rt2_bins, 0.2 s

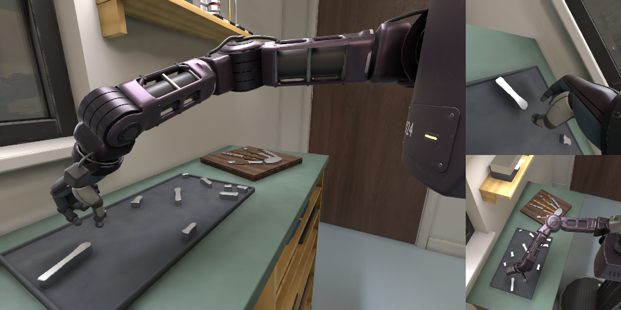R 584 82 59, 3 -17 -99, 98 20 -1, 16, tips 12 19 104, 13 60 105, 6 36 62, -8 34 55, -18 33 50. Base. Camera 229 302 260, 35 -90 -26, -93 -36 -2

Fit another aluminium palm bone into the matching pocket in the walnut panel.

0 124 151 119 128 127 124 203 128 128 128 128 128 128 128 128 128 128 128 128 128 128 128 128 128 128
